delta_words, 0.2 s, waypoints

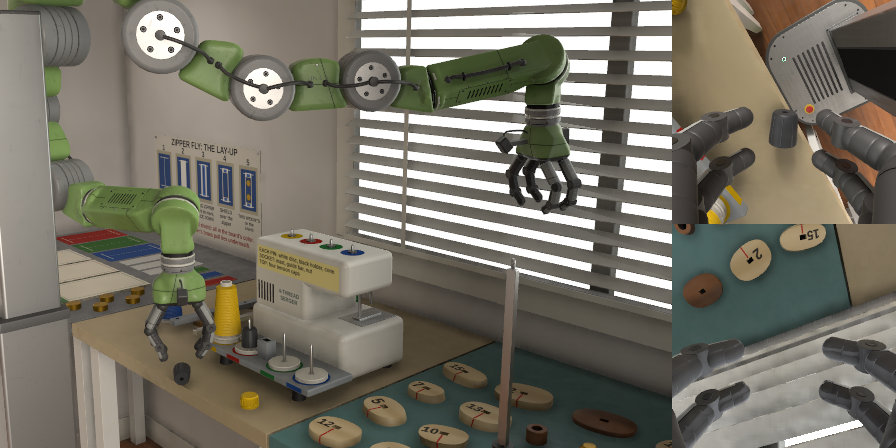R 367 274 1375, 8 99 7, -40 -4 92, 54, tips 18 -35 135, 18 35 134, -18 34 134, -18 -35 135. L -276 534 1346, 0 100 0, -97 0 -24, 47, tips 18 32 147, 18 -31 147, -18 -31 147, -18 32 146. Base. Camera 606, 0 22 98, 100 -1 0

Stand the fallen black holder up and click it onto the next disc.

R right 0 tipaway 0i500500501m500500500r500500500 L down 7 near 1 tipaway 0 close 4t500497500i500504499m500504499r500497499 B500500500
